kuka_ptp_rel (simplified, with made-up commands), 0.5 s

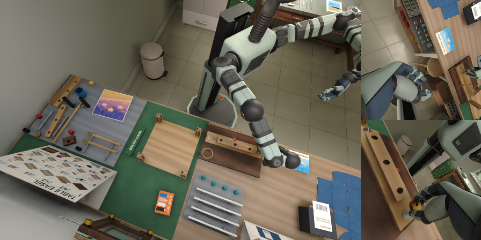R joints 110 19 11 52 -64 -97 -91, 500 -239 81, -2 -5 -100, -86 51 -1, 18, tips 12 23 104, 20 54 106, 5 53 105, -8 36 47. L joints 130 50 64 95 55 -52 33, 474 140 244, -32 -91 -28, -39 -14 91, 20, tips 12 -23 105, 18 -55 105, 3 -55 105, -10 -56 102. Torso joints 647. Base. Camera 439 -750 962, -33 26 -91, 57 82 3

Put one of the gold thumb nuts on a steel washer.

R: PTP_REL {A1 -3.34, A2 -0.92, A3 2.84, A4 -3.74, A5 2.54, A6 -2.35, A7 -4.43}
R: GRIP(3.3)
L: GRIP(19.1)
